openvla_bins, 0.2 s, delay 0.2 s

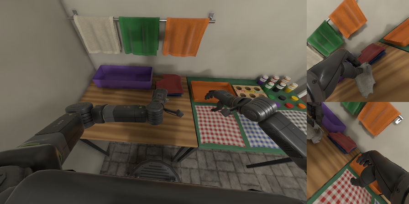R 315 9 589, -7 38 92, -25 -90 36, 56, tips 15 11 124, 21 82 125, 4 82 125, -13 82 122, -27 85 109. L 56 -19 632, 9 17 98, -17 97 -15, 3, tips 16 -35 125, 22 -53 126, 5 -53 127, -13 -47 122, -27 -49 109. Base. Head 5 52. Camera 1419, 0 -61 -80

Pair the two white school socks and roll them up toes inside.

128 128 128 128 128 128 150 128 128 128 128 128 128 128 128 128 128 128 128 128 128 128 128 129 129 135 131 130 0 128 128 128 128 128 128 128 128 128 128 128 128 128 128 128 128 128 128 128 128
